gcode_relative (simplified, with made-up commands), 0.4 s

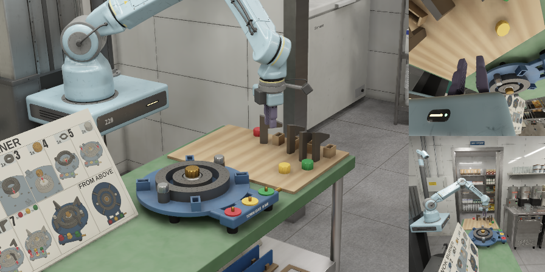R 629 109 123, 0 0 -100, 85 -52 0, 19. Base. Camera 1540 -1277 746, -59 72 -37, 78 62 -4

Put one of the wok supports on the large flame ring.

G91 G1 X11.9 Y69.5 Z-5.0 A0.3 B-0.1 C17.9 S18.8
